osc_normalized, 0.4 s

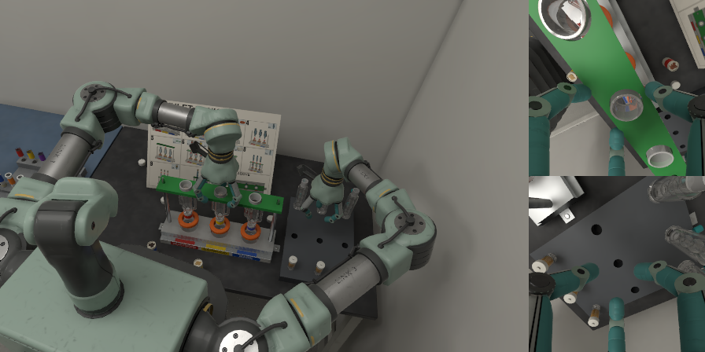R 556 -279 151, 0 1 -100, 64 -77 0, 44, tips 0 -30 146, 26 15 146, -26 15 146. L 445 -13 227, 0 1 -100, 99 16 0, 64, tips 0 42 147, 33 -20 147, -34 -20 146. Base. Camera -136 -253 1008, 66 14 -74, 32 -94 10

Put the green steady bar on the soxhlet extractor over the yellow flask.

[0.000, 0.000, 0.000, 0.000, 0.000, 0.000, 0.39, 0.000, 0.000, 0.000, 0.000, 0.000, 0.000, 0.000, 0.000, 0.000, -0.004, 0.001, 0.029, 0.000, 0.000, 0.000, -0.20, 0.000, 0.099, 0.004, 0.094, -0.064, 0.003, -0.081, -0.057, 0.001, 0.000, 0.000, 0.000]
